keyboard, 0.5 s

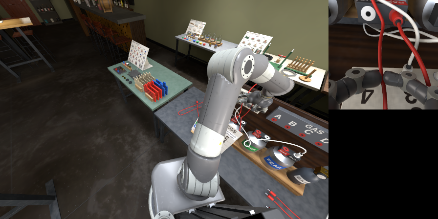R 607 586 502, 24 93 29, -69 -5 72, 0, tips 0 -14 158, 30 106 171, 0 9 160, -30 104 172. Base. Camera 1668, 0 77 64, 100 0 0

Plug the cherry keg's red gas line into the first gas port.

> d2 r33 w2 index 0 1 -2 ring 0 -5 2
